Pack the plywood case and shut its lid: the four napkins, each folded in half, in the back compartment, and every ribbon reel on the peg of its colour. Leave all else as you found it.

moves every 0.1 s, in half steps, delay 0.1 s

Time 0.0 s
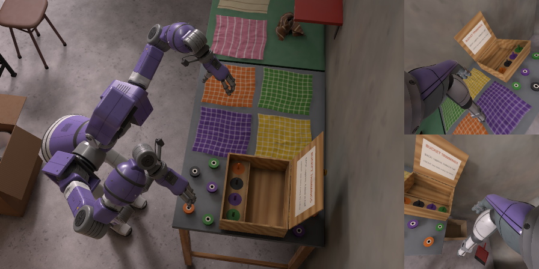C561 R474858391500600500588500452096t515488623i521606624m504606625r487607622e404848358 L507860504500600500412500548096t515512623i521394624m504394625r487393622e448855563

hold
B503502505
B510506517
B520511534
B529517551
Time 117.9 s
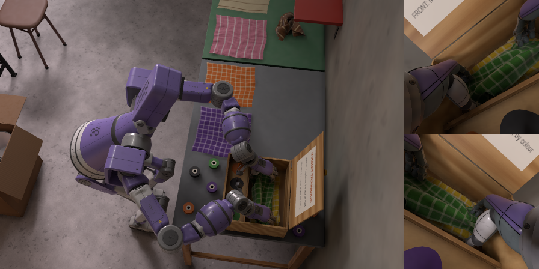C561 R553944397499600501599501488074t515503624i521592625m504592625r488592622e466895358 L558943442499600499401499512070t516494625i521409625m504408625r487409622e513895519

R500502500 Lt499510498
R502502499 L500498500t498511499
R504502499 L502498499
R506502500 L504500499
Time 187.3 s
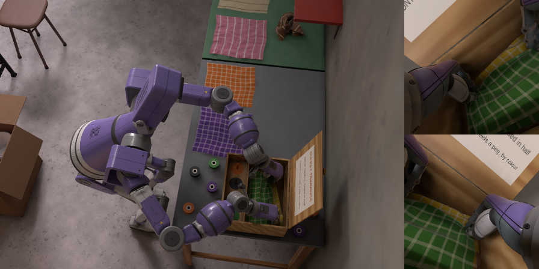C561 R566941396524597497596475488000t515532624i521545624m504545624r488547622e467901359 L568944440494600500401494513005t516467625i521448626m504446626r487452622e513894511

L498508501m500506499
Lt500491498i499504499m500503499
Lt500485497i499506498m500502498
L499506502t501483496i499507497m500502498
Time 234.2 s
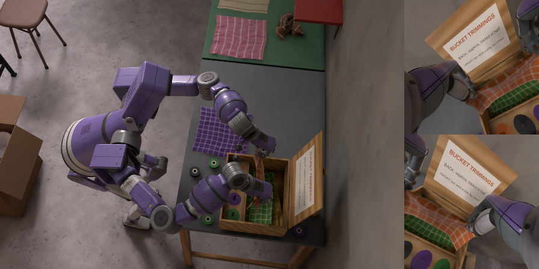C561 R549890399501600500599499488000t516542623i521556625m505555624r487552622e464873369 L554890442500600500401500512000t515464626i520451625m505452624r487452622e500868510

R509536495 L510536497
R508536498501500502500 L508536498
R506536498 L506536498
R504536499 L504536499
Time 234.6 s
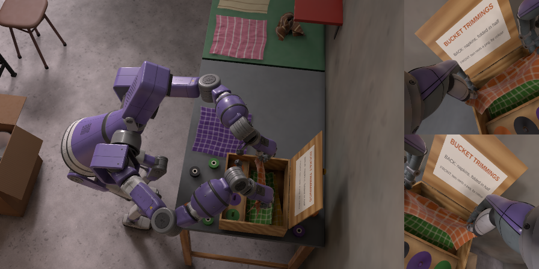C561 R550898398500600500599500488000t516542623i521556625m505555624r487552622e464877368 L556898442500600500401500512000t515464626i520451625m505452624r487452622e501872511

R502536499 L500536500
R498536501e492510492 L498536501e505514509
R494536502 L494536500
R486530502 L486530502
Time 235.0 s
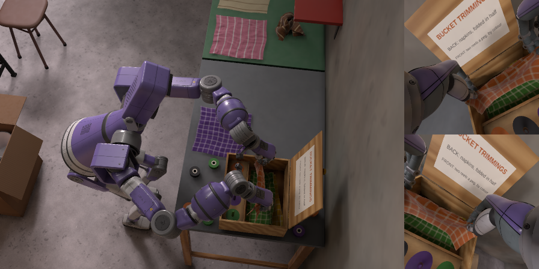C561 R550905398500600500599500488000t516542623i521556625m505555624r487552622e463880367 L556906442500600500401500512000t515464626i520451625m505452624r487452622e502876512

R478526502 L478526502
R470518502 L472518504
R468516503 L468516505
R470518504 L470518504
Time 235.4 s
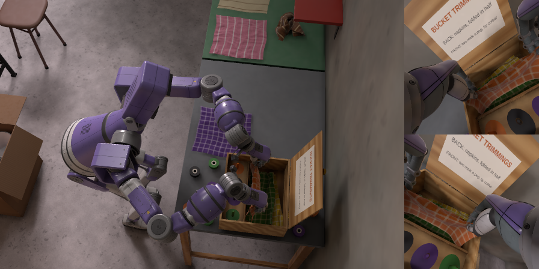C561 R545910399500600500599500488000t516542623i521556625m505555624r487552622e460882364 L551911442500600500401500512000t515464626i520451625m505452624r487452622e503879515

R476522505 L474522503
R486524502 L484524502
R494526500 L494524502
R498520499 L500520500
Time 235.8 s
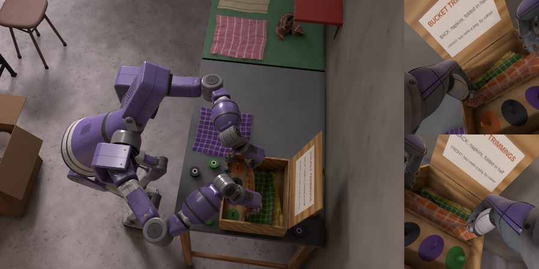C561 R541915399500600500599500488000t516542623i521556625m505555624r487552622e456885361 L546915443500600500401500512000t515464626i520451625m505452624r487452622e503882518

R500512500 L500514500
R501506502
L500502500
R500502500
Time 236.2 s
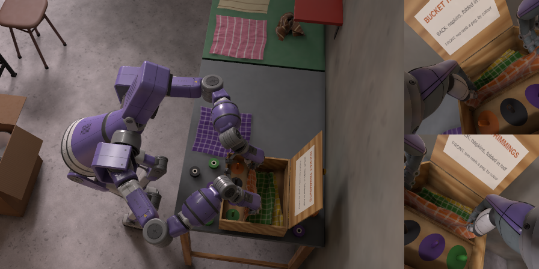C561 R541917399500600500599500488000t516542623i521556625m505555624r487552622e455886361 L546918443500600500401500512000t515464626i520451625m505452624r487452622e503884518

hold
hold
hold
R500504500 L499504498
R502508499 L501508498
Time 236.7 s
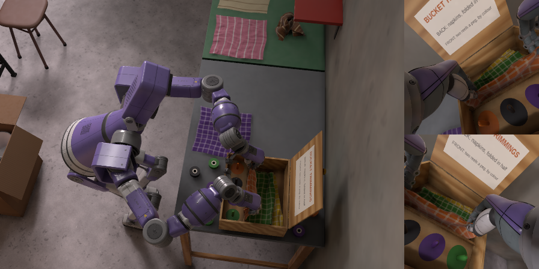C561 R541918399500600500599500488000t516542623i521556625m505555624r487552622e455886361 L546918443500600500401500512000t515464626i520451625m505452624r487452622e503884518

R502514499 L504514499
R506518498 L506518498e500504500
R512520497499500496500 L510520497498500499500e501504502
R518520497498500494500 L518520497499500496500
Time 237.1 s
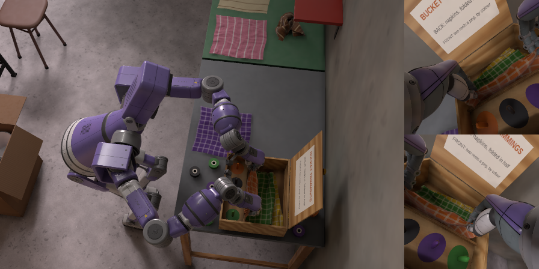C561 R542921399500600500599500488000t516542623i521556625m505555624r487552622e455887361 L547921443500600500401500512000t515464626i520451625m505452624r487452622e503885518

R522518498498500494500 L524518497498500494500
R526514497500500494500e507500504 L526516497498500494500
R526514497500500492500 L526514497498500492500
R526512497500500492500 L526514497500500492500
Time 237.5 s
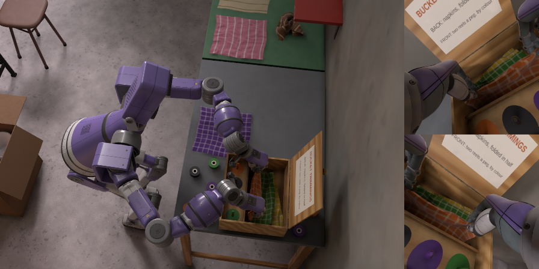C561 R547925398504600499599496488000t516542623i521556625m505555624r487552622e457888362 L552925442504600499401504512000t515464626i520451625m505452624r487452622e503887518

R526514497498500492500 L526514495500500492500
R526516497498500492500 L524516497498500492500
R524518495500500492500 L524516497498500492500
R522516498500500492500 L524516497500500492500
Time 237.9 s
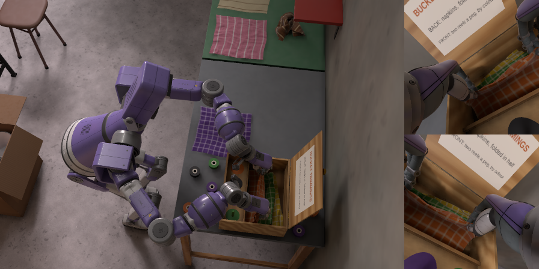C561 R553928398510599498599490488000t516542623i521556625m505555624r487552622e459890363 L558928441510600498401510512000t515464626i520451625m505452624r487452622e503889517

R524516497500500492500 L522518496500500492500
R524518497498500492500 L522518496498500492500
R522520498498500492500 L522520498498500492500
R522520496500500492500 L522522498500500492500
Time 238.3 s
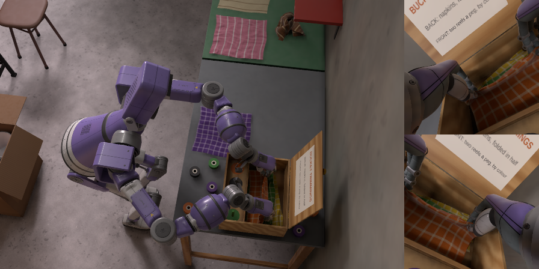C561 R558931397516599498598484488000t516542623i521556625m505555624r487552622e460893364 L563931441515599497402515512000t515464626i520451625m505452624r487452622e503892515

R520522496500500492500 L520522496500500492500
R518524497500500492500 L520522496500500492500
R516520499498500492500 L516520498498500492500e499506496
R514516498498500494500 L515516500498500494500
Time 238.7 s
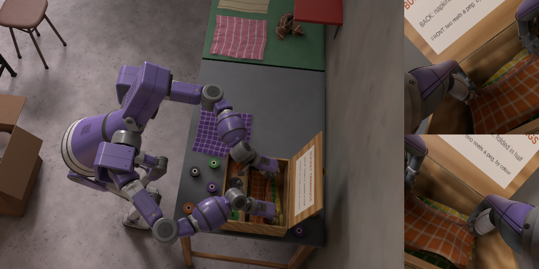C561 R562936396521598497597479488000t516542623i521556625m505555624r487552622e461896365 L567936440521598498403521512000t515464626i520451625m505452624r487452622e503895514

R510512499501500496500 L510512499498500494500
R508510498501500496500 L506510498
L504504499
hold
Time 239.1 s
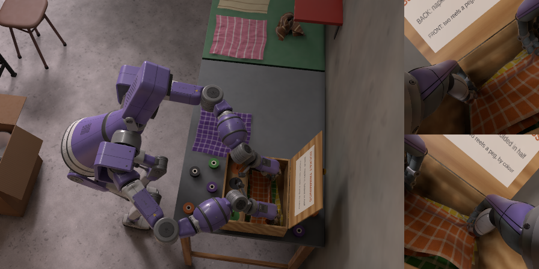C561 R564938396524597497596476488000t516542623i521556625m505555624r487552622e462897366 L569938440524597497404524512000t515464626i520451625m505452624r487452622e502896514

L500500500
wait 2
Rt500501499i500498499m500502500r500503500 Lt501489496i500502499m499497501r500496500
Rt500492501i500505500m499507501r500508500 Lt501500498i501490501m499488501r499486501
Rt499486502i500510500m499511501r500513500 Lt501508499i501484501m500486501r500484501
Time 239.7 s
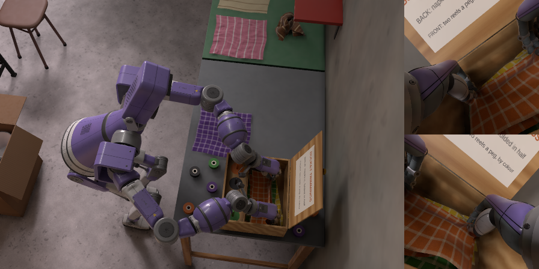C561 R564938396524597497596475488000t515542622i521556625m505556624r487553622e461897366 L570938440524597497404524512000t514464625i521451625m504451624r487451622e502896514

Rt500485502i500511501r500509499 Lt501510500i500483500m500488500r501489500
Rt500491501i500507500r500508500 Li500488499m500490500r501492499
Ri500502500 Li500495499
Rt500499500 Li500499500
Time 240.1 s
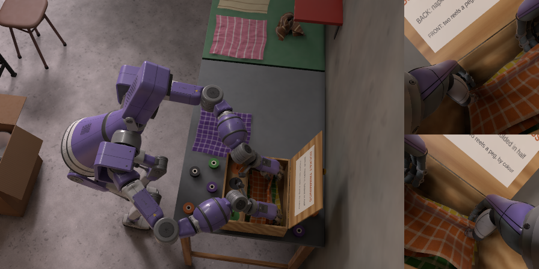C561 R564938396524597497596475488023t515528624i521566625m504566625r487565621e461897366 L570938440524597497404524512022t515472625i521434625m504436625r488436622e502896514

hold
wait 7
R500494500 L500494500
R500488500501500502500 L500488500501500502500
R500480500499500504500 L500480500
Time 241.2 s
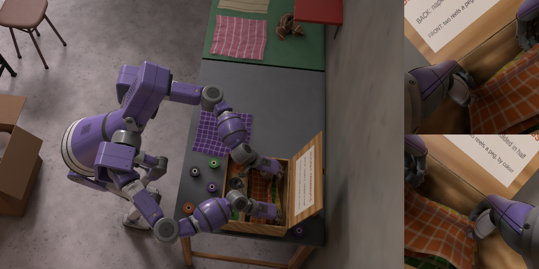C561 R564938396524597497596475488024t515527624i521566625m504566625r487567622e462897366 L570938440524597497404524512025t515473625i521433626m504433625r487434622e502896514

R500474500499500504500 L500474500501500504500
R498468501501500504500 L498466501501500504500
R496464501502500506500 L496462499502500506500
R494460502500500508500 L492458500502500508500
